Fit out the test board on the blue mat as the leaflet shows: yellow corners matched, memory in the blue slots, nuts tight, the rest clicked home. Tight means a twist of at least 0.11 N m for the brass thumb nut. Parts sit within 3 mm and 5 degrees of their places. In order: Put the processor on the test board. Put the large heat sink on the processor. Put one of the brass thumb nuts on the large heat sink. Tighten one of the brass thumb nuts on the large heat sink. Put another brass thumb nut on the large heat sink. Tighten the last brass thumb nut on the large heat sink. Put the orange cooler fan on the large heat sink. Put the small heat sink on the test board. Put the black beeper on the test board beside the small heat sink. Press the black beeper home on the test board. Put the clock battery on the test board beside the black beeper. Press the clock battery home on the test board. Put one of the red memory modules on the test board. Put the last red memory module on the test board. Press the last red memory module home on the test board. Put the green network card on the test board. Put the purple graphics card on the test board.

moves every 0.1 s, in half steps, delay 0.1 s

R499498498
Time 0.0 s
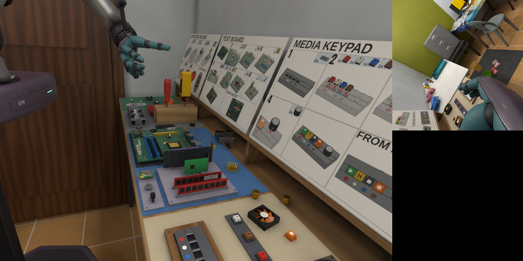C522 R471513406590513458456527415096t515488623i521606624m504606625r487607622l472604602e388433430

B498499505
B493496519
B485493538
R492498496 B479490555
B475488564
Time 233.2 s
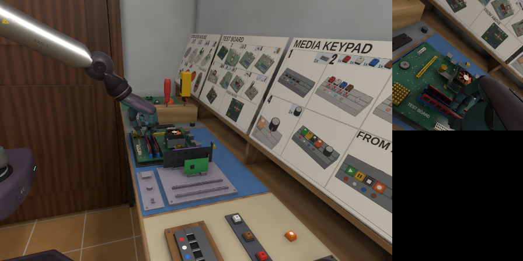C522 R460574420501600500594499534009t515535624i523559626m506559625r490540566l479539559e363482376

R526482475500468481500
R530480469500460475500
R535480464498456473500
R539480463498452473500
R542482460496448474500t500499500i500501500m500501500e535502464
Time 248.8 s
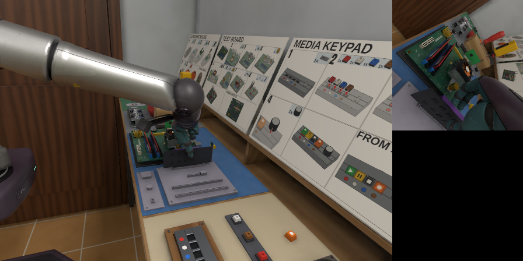C522 R497577398530594518465494593025t514527625i524567625m506567625r490540566l478539560e412506345

hold
Rt500506500i500494500m500495500
Rt500506500i500494500m500495500
Rt500506500i500494500m500495500
Rt500501500i500499500m500498500
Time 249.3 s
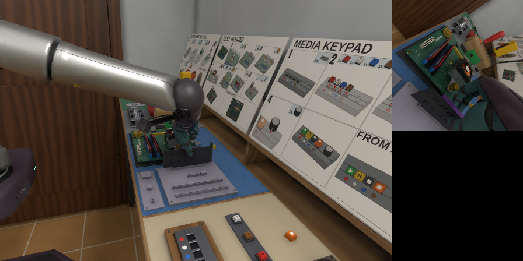C522 R497577398530594518465494593012t515533625i524560626m506561625r490540566l478539560e412506345

Rt501510496i499496498m500497498r500501499l500500499
Rt502519493i498492497m500494497r500500497l501500497
R498498501t502524490i498489495m499491495
R498488501t502522491r500500497l501501497
R498476501i498488496m499490496r500500497l501500497
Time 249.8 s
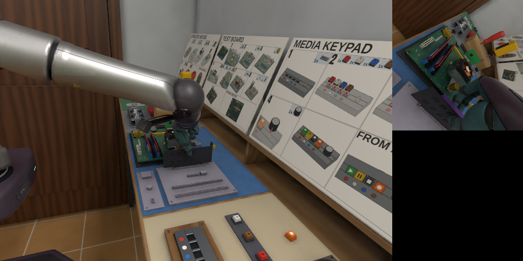C522 R497577398530594518465494593009t515536624i524559626m506560625r490540564l479539557e412506345

R498466501m500490496r500500497l500500498
R496462499r500500497l500500498
R497470499
Rr500501497l500501498
hold
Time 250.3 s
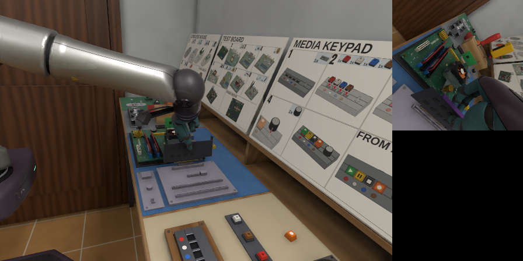C522 R497571398530594518465494593009t515536624i524559626m506560625r490540559l479540554e410505346

hold
Rm499490495r500501498l500501498
hold
R495494504
R493484511r499502499
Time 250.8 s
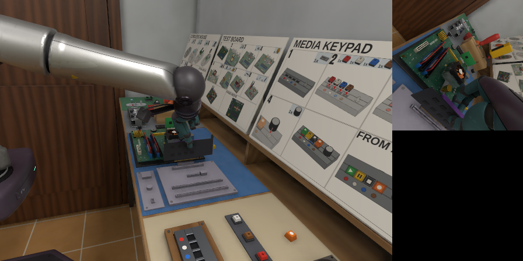C522 R497571398530594518465494593009t515536624i524559626m506559625r490541556l478541551e410505346

R484466530501500497500
R474446557
R463434581503500497500
R454432600
R449444612504500499500
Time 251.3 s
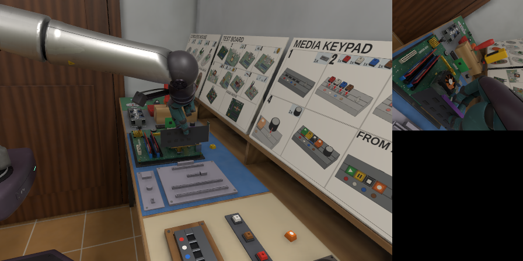C522 R493563407531593519465493593009t515535624i524559626m506559625r490543556l478542551e407501349

R446460620504500499500
R444482622504500499500
R445502624503500497500
R446524622503500497500
R447544617503500497500
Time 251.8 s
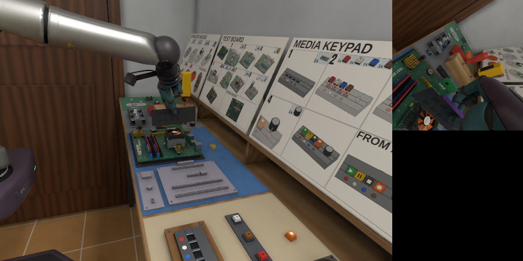C522 R482558432532593520465492593009t515536624i524559626m506559625r490543556l478542551e401495358

R451556605504500499500
R459560589504500499500
R469556562
R480548536
R490534516501500497500
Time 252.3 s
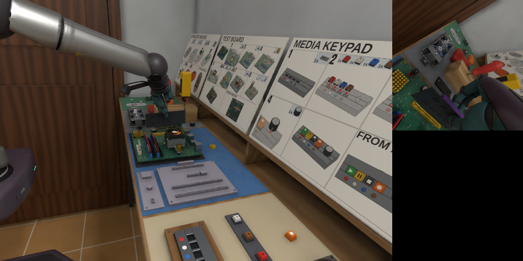C522 R473569451533592522465490593009t515536624i524559626m506559625r490543556l478542551e404495363

hold
hold
hold
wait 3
R499498496
hold
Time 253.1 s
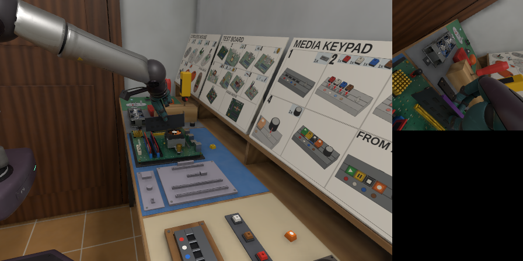C522 R473572453533592522465490593009t515536624i524559626m506559625r490543556l478542551e405496363

hold
hold
R500500500499500503500
R502500499
R502504499
R500504500
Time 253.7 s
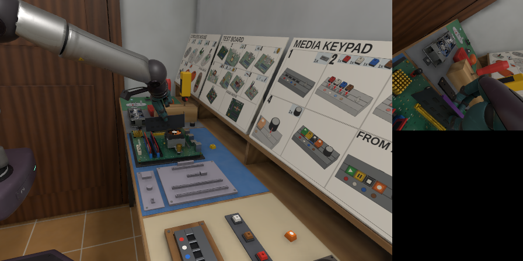C522 R473573453533592522465490593009t515536624i524559626m506559625r490543556l478542551e406496363

R497506499
R497506499
R497504499498500501500
R497502499499500503500
R500500500497500505500
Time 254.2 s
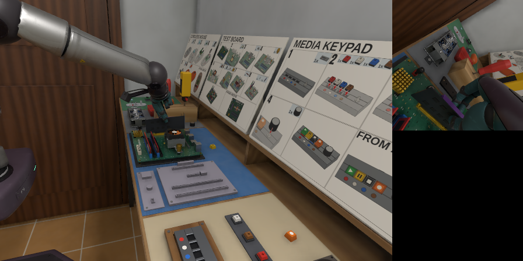C522 R473574453532592521465491593009t515536624i524559626m506559625r490543556l478542551e407497363

R502502499t502521492i498487495
R503504501498500507500
R504506499
R502504499497500505500
hold
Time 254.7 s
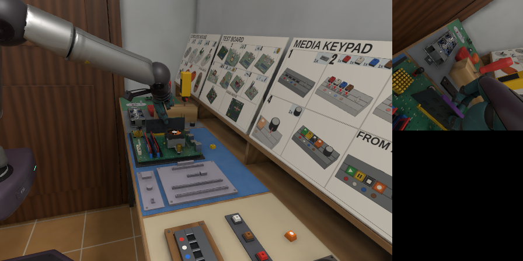C522 R474575453529594520465490593008t515535624i525558626m506559625r490543556l478542551e408497365

hold
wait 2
R499508498t504528488i496484493m500487494
R499514498t504530487i496483493
R499520498m499486494
R499526496
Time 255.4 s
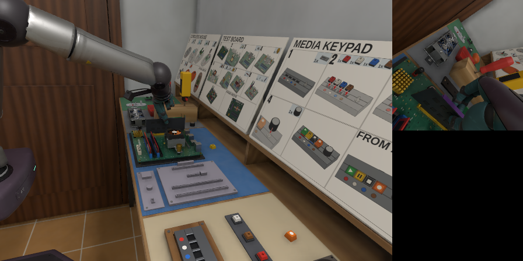C522 R474575453528594520465491593008t515536624i524558625m507559625r490543556l478542551e409498365

R499526496
R499522496t505531486i497485494
R499516498
R499508498e502500506
R499500498e498498507
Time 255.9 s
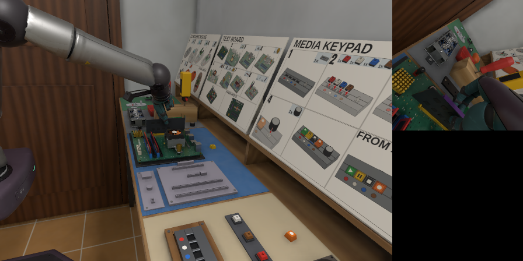C522 R473576453528594520466491593008t514536624i523559625m506559625r490543556l478542551e409498365

R499494498e495496506
R499492498e497498503
Re498498501
R499494498
hold
R499494498502500499500
hold
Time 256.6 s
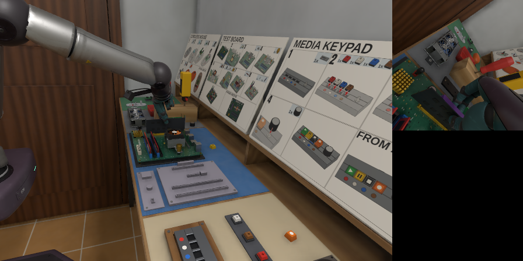C522 R474575453528594519465491593008t515536624i523559626m506559625r490543556l478542551e408497366

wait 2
R499496498t501516494i499492497m500493496
Rt499500500i500499500m500499500
Rt500498500i500502500m500502500
Rt500496500i499504500m500504500
Rt500493499i500506499m500506499r500499502l500499501
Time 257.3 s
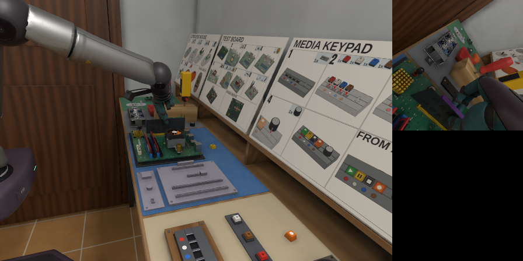C522 R474575453528594520465490593012t515534625i523560626m506561626r490543556l478542551e408497365

Rt500494500m500505500r501497503l501497503
Rt500497500i501502500m500502500r500498506l501498505
Rr500499504
R497492499m500499500l500500502
R497480499r500500502l500500502
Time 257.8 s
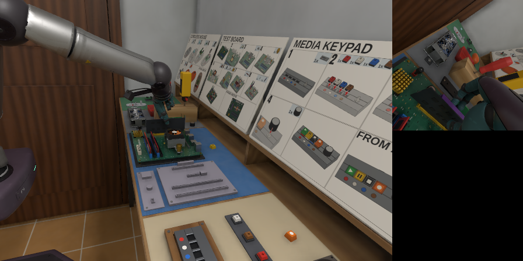C522 R474575453528594520465490593023t514528624i524566625m506566625r490540561l479539555e408497365

R498464488500504500500t501499500i500501500m500501500r500500502
R496450468501512502500r500500502
R497446442501520504500t500497500i500504500m500503500r500500502l501500502
R495450418502528506500t500497500i500503500m500503500r500500502
R494456401502534508500t500495500i500504500m500504500r500500502
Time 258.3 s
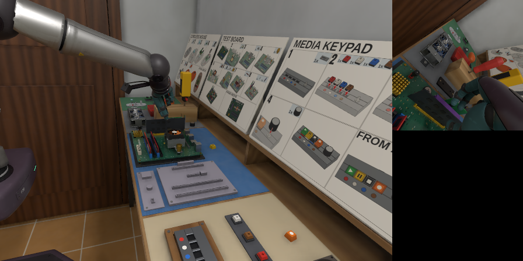C522 R474568449528594519470490595026t515527624i524567626m506567625r490540564l478539558e403494364

R494460393502538508500i500503500m500503500l500500501
R492462389502540506500t500496500i500504500m500504500
R494462389502540506500t500497500i500503500m500503500
R495462390502540506500t500495500i500505500m500505500
R495462390502540506500
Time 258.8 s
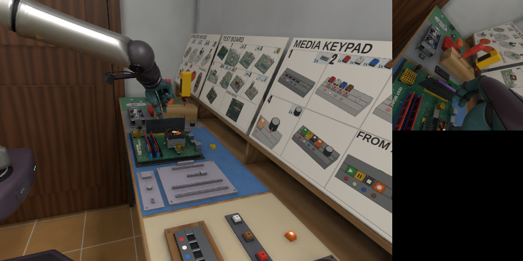C522 R473560427528595513496487599037t515521624i524573626m506573625r490540566l479539560e385487362

R493462391502538506500t500495500i500505500m500505500
R493460391501538504500i500503500m500503500
R493462391503538503500t500496500i500504500m500504500
R494462395503538503500
R494468408503534503500t500497500i500503500m500503500
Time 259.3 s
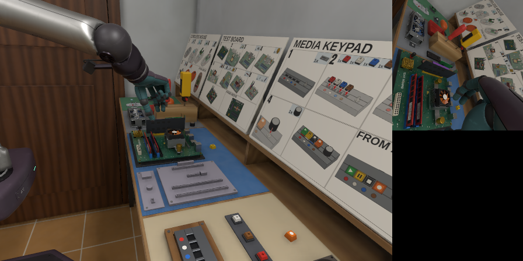C522 R472552405528596507524486596050t515515624i524579626m506579625r490540566l479539560e370483368

R495474430501526502500
R497484457501516502500i500501500m500501500
R497492478
hold
hold
